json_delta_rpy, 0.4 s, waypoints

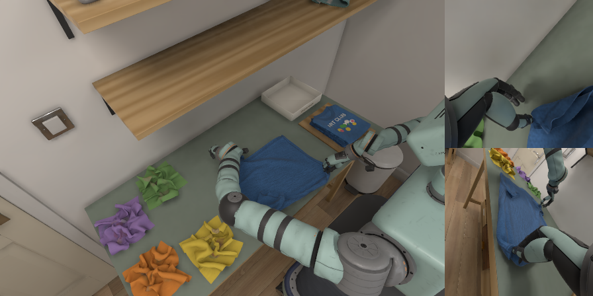R 338 -154 804, 2 3 -100, 71 70 3, 0, tips 18 49 100, 13 52 104, 4 37 100. L 692 158 808, 10 0 -99, -99 1 -10, 28, tips 13 -18 104, 18 -58 106, 4 -60 105. Base. Camera 127 509 1720, 52 -35 -78, -63 -78 -7

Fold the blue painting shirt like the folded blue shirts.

{"right": {"position": {"x": 0.0, "y": 0.2, "z": 0.0}, "thumb": {"thumb_x": -0.2, "thumb_y": 20.7, "thumb_z": -15.7}, "index": {"index_x": 3.1, "index_y": -19.7, "index_z": -8.4}, "middle": {"middle_x": 0.8, "middle_y": -1.0, "middle_z": -0.9}}, "left": {"position": {"x": 0.4, "y": -0.1, "z": 5.3}, "grip": 0.39, "thumb": {"thumb_x": 0.1, "thumb_y": 1.1, "thumb_z": -0.2}, "index": {"index_x": -0.3, "index_y": -2.5, "index_z": 0.1}, "middle": {"middle_x": -0.3, "middle_y": -0.7, "middle_z": 0.3}}, "base": {"forward": 0.1, "left": 0.0, "turn_left": 0.0}}
